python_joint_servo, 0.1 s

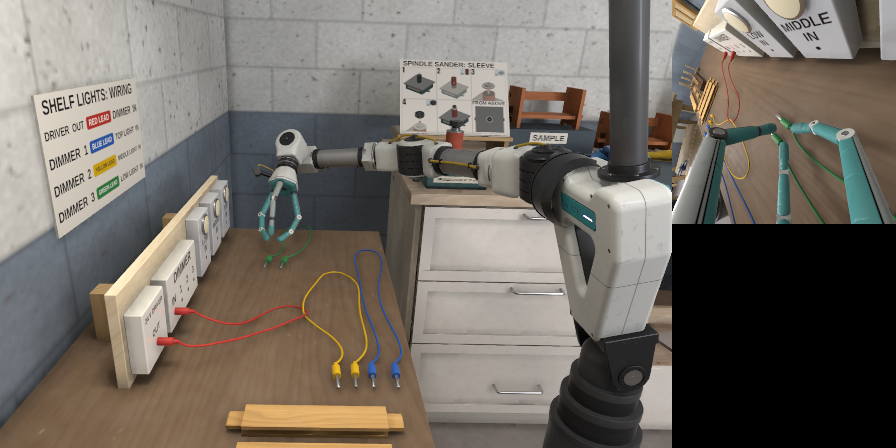R joints 94 61 -90 41 -40 93 -104, 680 -425 56, 12 74 -66, -11 -66 -75, 26, tips 0 -20 199, 16 10 199, -17 10 200. Torso joints 184. Base. Camera 542 757 529, -2 -94 -35, -100 1 3
arm.servo_j([1.641, 1.058, -1.565, 0.707, -0.701, 1.617, -1.810])
arm.gripper.move(0.026)
arm.move_thumb(0.000, -0.020, 0.199)
arm.move_index(0.016, 0.010, 0.199)
arm.move_middle(-0.017, 0.010, 0.200)
torso.move(0.184)
base.move(0.000, 0.000, 0.000)

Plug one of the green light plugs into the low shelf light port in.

arm.servo_j([1.636, 1.025, -1.575, 0.625, -0.705, 1.665, -1.860])
arm.move_thumb(0.000, -0.019, 0.199)
